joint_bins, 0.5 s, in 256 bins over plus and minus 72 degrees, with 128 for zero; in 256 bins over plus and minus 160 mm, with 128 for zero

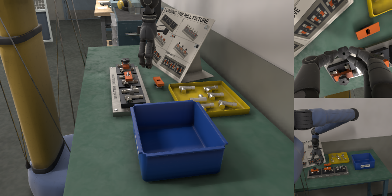R joints 82 44 -117 125 -66 -22 -86, 512 -215 81, -1 0 -100, -29 -96 1, 28, tips 0 -26 176, 15 26 177, -15 24 177. Torso joints 933. Base. Camera 486 -1255 456, 2 88 -47, 100 -2 0

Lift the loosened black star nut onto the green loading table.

121 123 128 119 133 126 135 22 128 128 128 128 128 128 128 128 128 128 128 128 128
